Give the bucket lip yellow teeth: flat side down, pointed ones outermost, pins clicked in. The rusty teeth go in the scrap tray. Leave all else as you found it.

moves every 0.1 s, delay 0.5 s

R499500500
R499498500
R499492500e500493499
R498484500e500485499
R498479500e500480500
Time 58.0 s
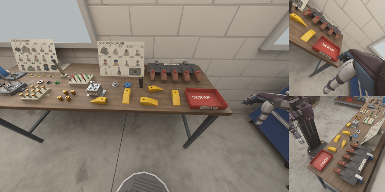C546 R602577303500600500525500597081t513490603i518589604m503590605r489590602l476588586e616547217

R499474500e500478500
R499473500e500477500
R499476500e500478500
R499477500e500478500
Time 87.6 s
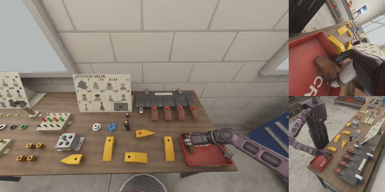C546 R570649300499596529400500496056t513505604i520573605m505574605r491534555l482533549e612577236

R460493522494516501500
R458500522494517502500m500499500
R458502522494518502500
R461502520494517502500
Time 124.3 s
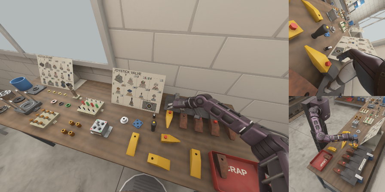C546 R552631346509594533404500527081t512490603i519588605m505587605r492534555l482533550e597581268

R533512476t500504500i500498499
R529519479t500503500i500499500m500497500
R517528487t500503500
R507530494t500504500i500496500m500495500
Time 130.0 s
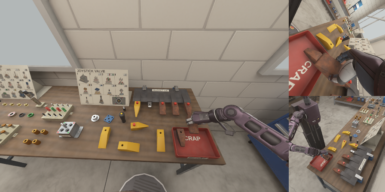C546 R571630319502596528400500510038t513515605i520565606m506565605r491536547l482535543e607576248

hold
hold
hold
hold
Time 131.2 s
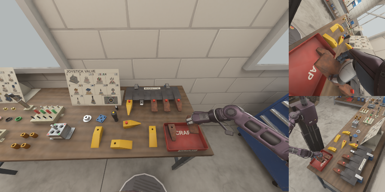C546 R571630319503596527400500510038t513515605i520565606m506565605r491536547l482535543e610576245

R506512497502497499500
R502504497501498499500
hold
hold
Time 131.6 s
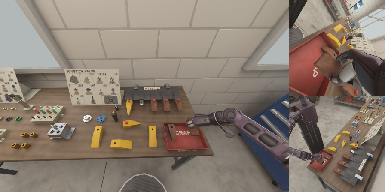C546 R575638318500595530400499503038t513515605i520565606m506565605r491536547l482535543e609580244

hold
R499497499t505542481i499477494
R499499499
R500507500i498478494m498477491
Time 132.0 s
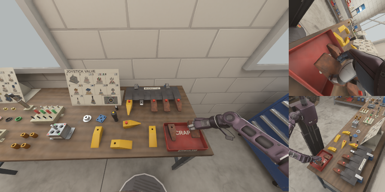C546 R577642318500595531400500499038t513515605i520565606m506565605r491536547l482535543e609582244

R501515500501500500500
R500519500
R500519499
R499515499
R499512499t502534488i498483496m498482494
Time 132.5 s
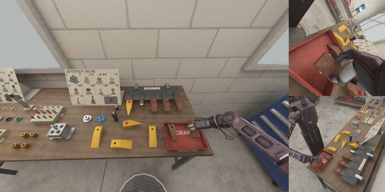C546 R577643318500595531400500499038t513515605i522565606m507565605r491536547l482535543e608582244

R498506499t500512498i499494499m499494499
R498501499t500499500i500501500m501501500
Rt501497500i500503500m501503500
Rt501496500i500505500m501505500
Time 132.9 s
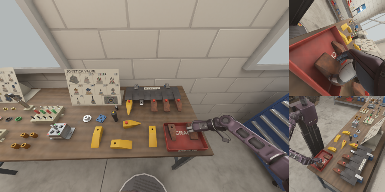C546 R578653318499595532400500499038t514515605i521565606m506565605r491536547l482535543e605587246

Rt500488499i500512500m500512500r500498502l500498502
Rt499491500i499507500m499507500r500499503l500499502
Rt499496500i499501500m499501500r500498505l500499503
R499491499r500500504
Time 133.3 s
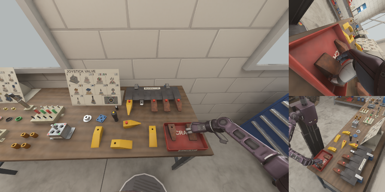C546 R578655319500595532400500499041t513513605i521566606m505566606r491536547l482535543e605588247

R499477499t500502500r500500502l501498503e508486497
R498463499500499500500r500500502l501499503
R497453498500498500500t500501500l501499502
R490455493500495500500r500500502
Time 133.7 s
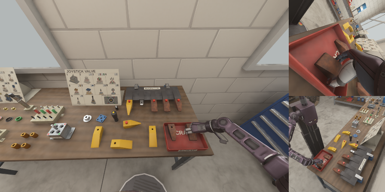C546 R578656319500595532400500499060t513504604i521576606m506576606r492535549l481534544e605589247

R481467487500490500500l500500501
R475483482500485500500r500500501l500500501
R471495479500482500500
R469502478500482501500
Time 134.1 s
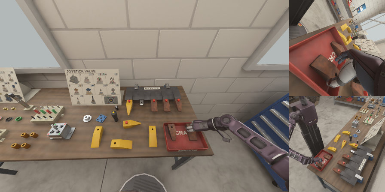C546 R578647318500595532400500499057t513504605i520574606m505574606r492534553l482533548e608583245

R469503478500482501500
R473503480500484500500e499501503
R479502485500488500500
R486501491500492501500
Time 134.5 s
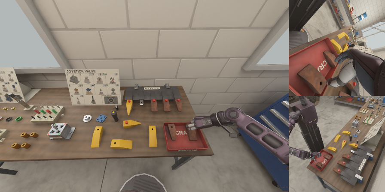C546 R571632314496595532401500485057t513505605i520574606m505574606r492534555l482532549e611578243

hold
R498500499500499500500
hold
hold
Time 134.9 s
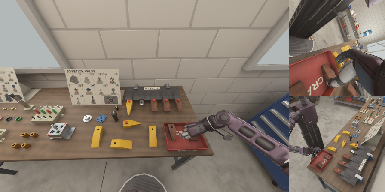C546 R558633303487594530409500458057t513505605i520574606m505574606r492534555l482532550e610579244

B500500503
B500501512
B500503523
B501504535
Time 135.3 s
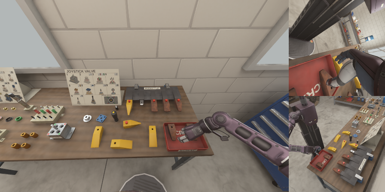C546 R555634302484594529412500453057t513505605i520574606m505574606r492534555l482532550e610580245

B501505545
B501506555
B501507563
B501508568
B501508574
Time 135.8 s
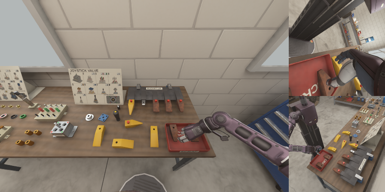C546 R555634302484594530411500453057t513505605i520574606m505574606r492534555l482532550e609580245

B501508577
B501508578
B501509577
B501509574
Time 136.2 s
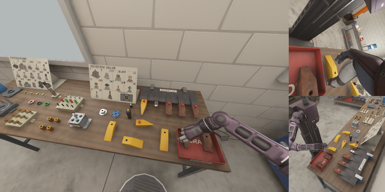C546 R555634302484594529411500453057t513505605i520574606m505574606r492534555l482532550e608580248

B500508570
B500507566
B501506558
B501505549
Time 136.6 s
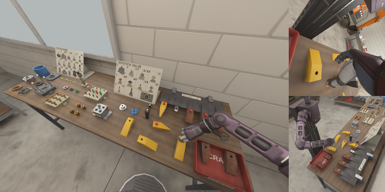C546 R555634302484594529411500453057t513505605i520574606m505574606r492534555l482532550e610580245

B501504539
B500503528
B500502517
hold
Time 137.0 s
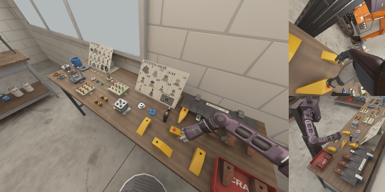C546 R555634302484594529411500453057t513505605i520574606m505574606r492534555l482532550e610580244

hold
hold
hold
hold
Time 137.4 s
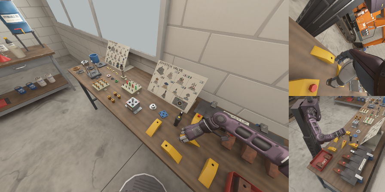C546 R555634302484594529411500454057t513505605i520574606m505574606r492534555l482532550e610579245

R492500495500496500500
R484501489500491500500
R477503483500486500500
R474505480501484500500
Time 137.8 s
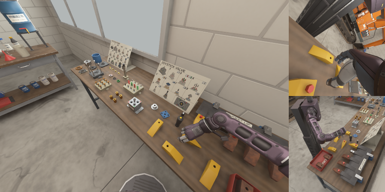C546 R555634302484594529411500454057t513505605i520574606m505574606r492534555l482532550e610580245

R474512481501484500500
R477519483500486500500
R484524489500491500500
R493523495500496500500
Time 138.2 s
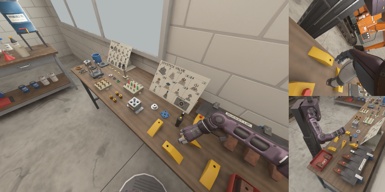C546 R551634299482594528416500446057t513505605i520574606m505574606r492534555l482532550e609581246

R498514498
hold
hold
R498500500
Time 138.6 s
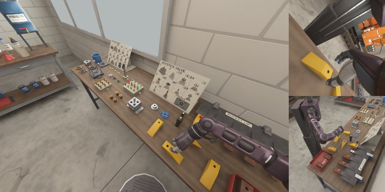C546 R542639291476594524429500430057t513505605i520574606m505574606r492534555l482532550e606585249

R499501500
R499509499500501500500
R499517499
R499523499500501500500
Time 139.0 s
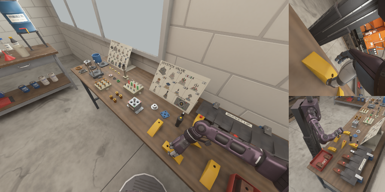C546 R540646290475594523431500427057t513505605i520574606m505574606r492534555l482532550e604588249

R499525500t500504500i500497500m500495500
R499521500
R499516499t500504500i500497500m500495500
R499509499t500504500i500496500m500494500
Rt500504500m500494500
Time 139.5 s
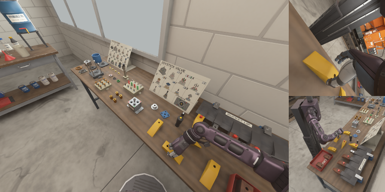C546 R540651290475594524431500428057t513505605i520574606m505574606r492534555l482532550e603591249

Rt500504500i500496500m500494500
Rt500499500i500495500m500499499
Ri500494500
Ri500494500
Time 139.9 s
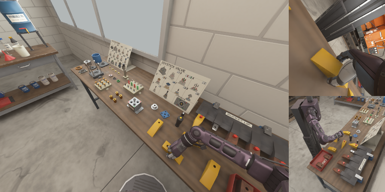C546 R540659290475594524430500428049t513508605i520571606m505569606r492534555l482532550e601594249

Rt500509499i499495499m500494499
R500500501t501526495i499487497m500486496r500500498l500501499
Rt503540487i498480494m499480493l501500498
Rt504542484i498477493m499478491r500500498l501500498
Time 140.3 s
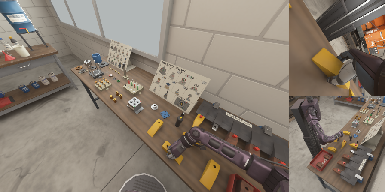C546 R540659290475594524430500428043t513510605i520566606m505565606r492534555l482532550e601594249

Rt505543483i498475493m499476491r500500498l501500498
Rr500500498l500500498
Rr500500498l500500498
Rr500500498l500500498
R500497500
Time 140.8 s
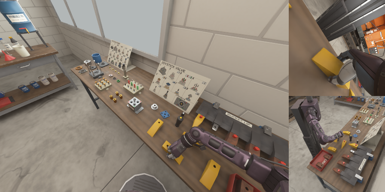C546 R540659290475594524430500428039t513513604i520564605m505564605r492534554l482533549e601594249

R500486501t504543482i496476492r500500498l500501498e506490501
R499470501
R499453500
R501441498500502500500r500501499l500501499
R506443500499507499500
R512453503499512499500
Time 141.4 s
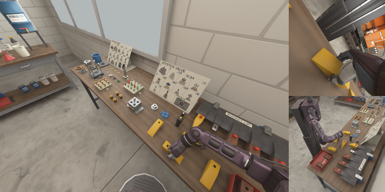C546 R540659290476594524430500428038t514512605i521563606m505563606r492534550l482533545e602593249

R516470505499516499500t502544482r500501499l500501500
R518484505498518499500
R518493506498518499500
R518497506498518499500t501544482
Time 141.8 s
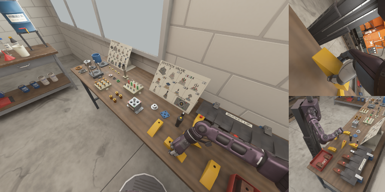C546 R541639290476594524428500430038t515512605i518563605m504562605r492535548l482534543e607584247

R519499506498519499500
R519499505498519499500
R519498505499518499500
R519498506499518499500
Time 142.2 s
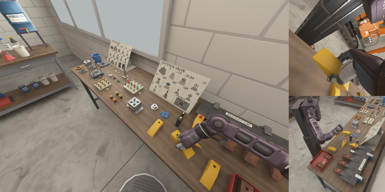C546 R547629292483595527416500446038t515512605i518563605m504562606r492536547l482535543e610579242

R518498506498518499500t500543482
R518497506498518499500
R519497506498519499500
R518497505498519500500e503490491
